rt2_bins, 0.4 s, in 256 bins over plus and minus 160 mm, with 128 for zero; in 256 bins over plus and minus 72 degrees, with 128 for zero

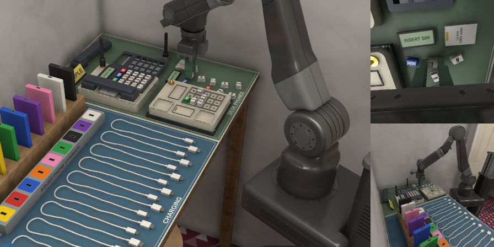R 535 -61 24, 0 0 -100, 37 -93 0, 18. Base. Camera -466 1027 1013, 53 -57 -63, -71 -70 3

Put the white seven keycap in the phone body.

0 70 165 168 128 128 128 220 128 128 128
